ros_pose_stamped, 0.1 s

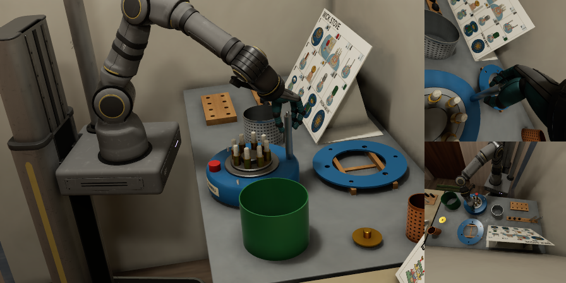R 506 -74 148, 0 -1 -100, 76 65 -1, 23, tips 13 22 105, 20 57 105, 5 57 105. Base. Camera 541 -1245 734, -17 87 -46, 99 13 -10
pose: {position: {x: 0.5062, y: -0.0736, z: 0.1484}, orientation: {x: 0.420, y: 0.908, z: -0.006, w: 0.003}}
gripper: {position: 0.0226}
thumb: {thumb_x: 0.0126, thumb_y: 0.0216, thumb_z: 0.1047}
index: {index_x: 0.0198, index_y: 0.0568, index_z: 0.1050}
middle: {middle_x: 0.0051, middle_y: 0.0567, middle_z: 0.1053}
base: {forward: 0.0000, left: 0.0000, turn_left: 0.000}

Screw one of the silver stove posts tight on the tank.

pose: {position: {x: 0.5067, y: -0.0729, z: 0.1484}, orientation: {x: 0.192, y: 0.981, z: -0.003, w: 0.001}}
gripper: {position: 0.0161}
thumb: {thumb_x: 0.0126, thumb_y: 0.0266, thumb_z: 0.1047}
index: {index_x: 0.0198, index_y: 0.0538, index_z: 0.1050}
middle: {middle_x: 0.0051, middle_y: 0.0527, middle_z: 0.1053}
base: {forward: -0.0001, left: 0.0000, turn_left: 0.000}
